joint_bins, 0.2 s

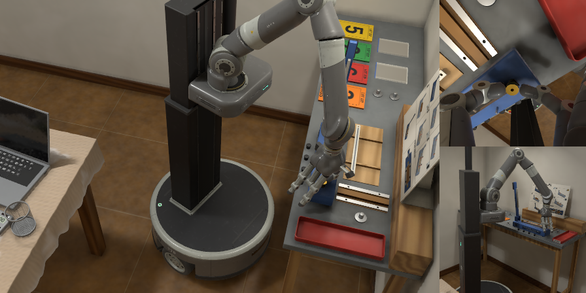R joints -25 37 -39 117 27 45 57, 528 -62 72, 0 0 -100, -31 -95 0, 22, tips 0 -24 158, 30 121 160, 0 21 159, -30 120 161. Torso joints 783. Base. Camera 921 -1196 1495, -40 54 -74, 79 61 2

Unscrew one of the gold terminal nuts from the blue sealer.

122 131 121 127 132 132 150 25 128 128 128 128 129 127 128 126 128 128 129 127 128 128 128 128
